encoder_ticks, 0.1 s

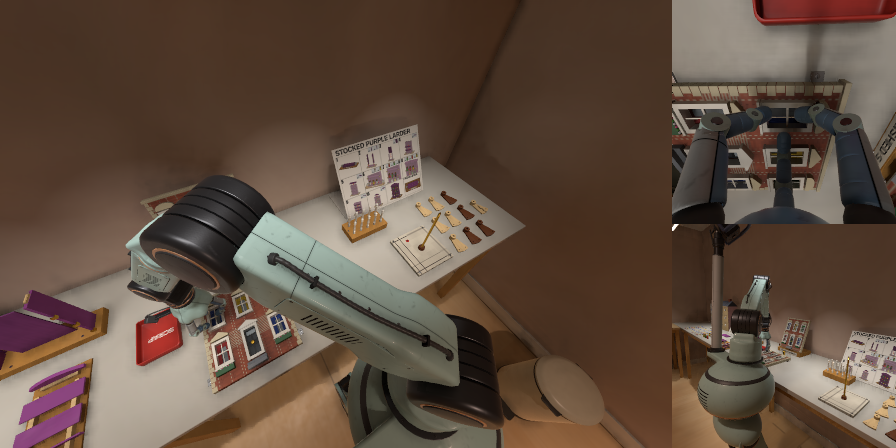R joints -44 49 87 -4 40 78, 401 402 52, 0 1 -100, 86 -51 0, 30, tips 0 -24 145, 19 11 144, -20 11 144. Torso joints 318. Base. Camera 36 174 744, 55 -31 -78, -49 -87 0
1544,2610,3043,1998,2500,2939,30,0,-24,145,19,11,144,-20,11,144,318,0,0,2048

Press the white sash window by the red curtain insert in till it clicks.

1511,2578,3117,1991,2461,2980,38,0,-28,146,24,14,146,-25,14,146,318,0,0,2048
